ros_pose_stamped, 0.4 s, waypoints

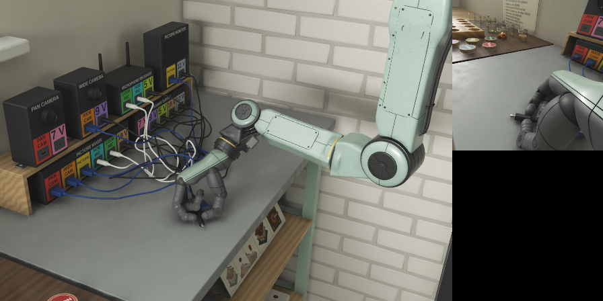R 447 109 -1, -25 40 -88, 83 56 2, 1, tips 23 40 129, 25 68 131, 8 53 89, -13 48 79. Base. Camera -47 1004 707, 39 -80 -46, -90 -45 2
pose: {position: {x: 0.4475, y: 0.1093, z: -0.0015}, orientation: {x: -0.453, y: -0.858, z: -0.123, w: 0.210}}
gripper: {position: 0.0006}
thumb: {thumb_x: 0.0227, thumb_y: 0.0405, thumb_z: 0.1286}
index: {index_x: 0.0247, index_y: 0.0677, index_z: 0.1312}
middle: {middle_x: 0.0079, middle_y: 0.0526, middle_z: 0.0894}
ring: {ring_x: -0.0131, ring_y: 0.0485, ring_z: 0.0792}
base: {forward: 0.0000, left: 0.0000, turn_left: 0.000}

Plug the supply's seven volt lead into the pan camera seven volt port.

pose: {position: {x: 0.4462, y: 0.1095, z: -0.0033}, orientation: {x: -0.453, y: -0.856, z: -0.125, w: 0.214}}
gripper: {position: 0.0004}
thumb: {thumb_x: 0.0225, thumb_y: 0.0431, thumb_z: 0.1268}
index: {index_x: 0.0255, index_y: 0.0636, index_z: 0.1284}
middle: {middle_x: 0.0079, middle_y: 0.0526, middle_z: 0.0854}
ring: {ring_x: -0.0130, ring_y: 0.0485, ring_z: 0.0763}
base: {forward: 0.0002, left: 0.0000, turn_left: 0.000}
